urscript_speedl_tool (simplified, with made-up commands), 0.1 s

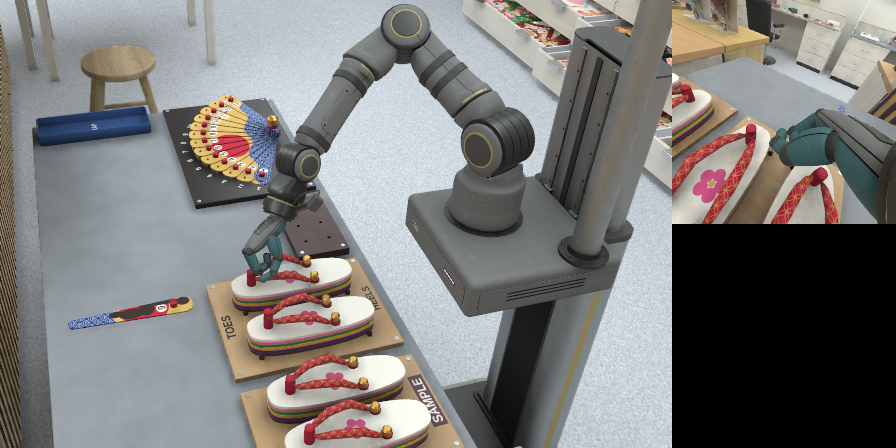R -74 894 1026, 28 87 -40, -91 10 -41, 0, tips 29 54 85, 17 35 54, 5 34 54. Base. Camera 984, 3 60 80, 100 -5 0

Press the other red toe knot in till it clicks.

speedl(in_tool([0.089, 0.016, 0.048, 0.36, -0.07, -0.59]), a=5)
rq_move(255)
set_thumb([0.000, 0.000, 0.000])
set_index([0.000, 0.000, 0.000])
set_middle([0.000, 0.000, 0.000])
set_base([0.000, 0.000, 0.00])
